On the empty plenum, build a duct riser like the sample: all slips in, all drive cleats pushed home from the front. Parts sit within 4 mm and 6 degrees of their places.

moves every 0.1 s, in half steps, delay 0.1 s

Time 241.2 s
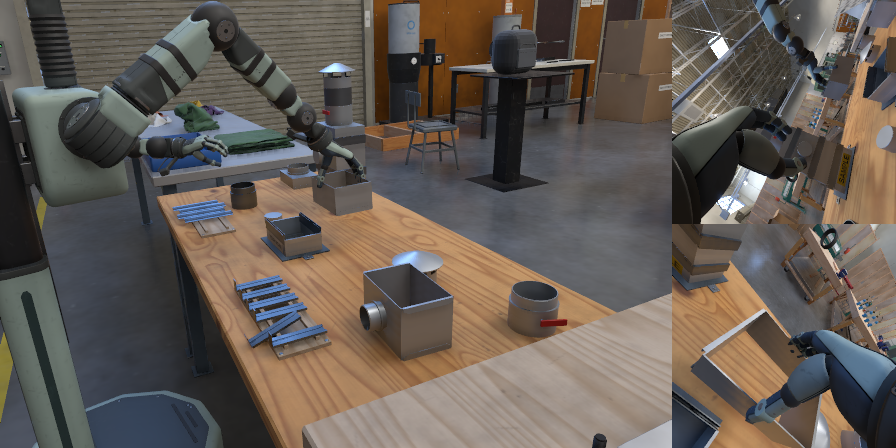C519 R498582573500600500590500544081t514485601i518595601m503593604r490593601e444488520 L412578636581558512442572537036t513485605i520437605m506437605r491466555e303530645

R394506499t495524504i500482505
R397520498
R406526499
R436532500500502500500
R468538498
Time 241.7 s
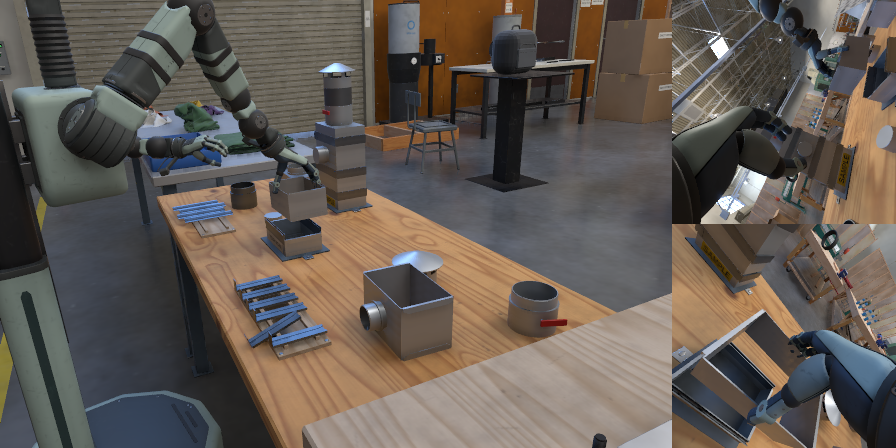C519 R472585573500600501590499544081t512485601i518594601m504593604r490593601e432480525 L412578636581558512442573537036t513485605i520437605m506437605r491466555e303530645

R489528498
R498512496t498524504r500492502
hold
hold
hold
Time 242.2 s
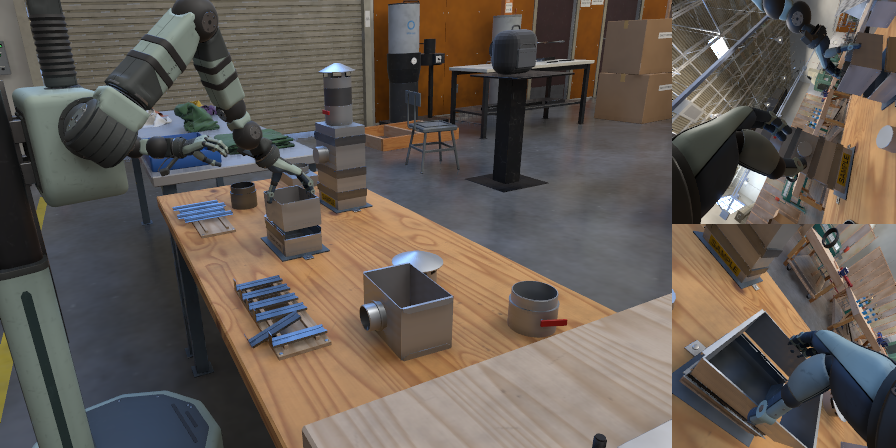C519 R468592573500600501590499543081t512485601i518594601m504593604r490593601e432483529 L412578636581558512442572537036t513485605i520437605m506437605r491466555e303530645

hold
R498496506497498501500
R496496510496496502500
R496500507496498502500
R497504501t499523504i499482505m500488502
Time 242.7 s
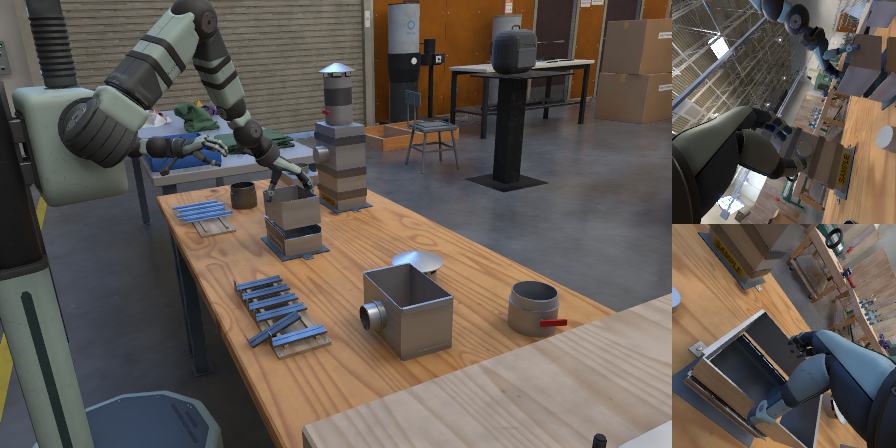C519 R468592575500600499590501544081t512485601i518594601m504593604r490593601e432484530 L412578636581558512442572537036t513485605i520437605m506437605r491466555e303530645

R499506497
R500506496
R499506497
R499506497
R500502496
